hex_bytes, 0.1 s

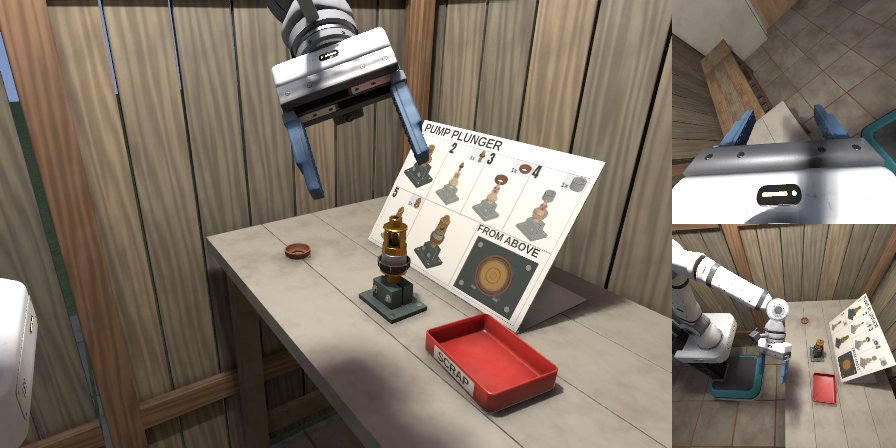R 25 112 392, 25 67 -70, -95 32 -4, 85. Camera 463, 0 39 92, 100 1 0

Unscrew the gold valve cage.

6D47C97DE78F7578693A3
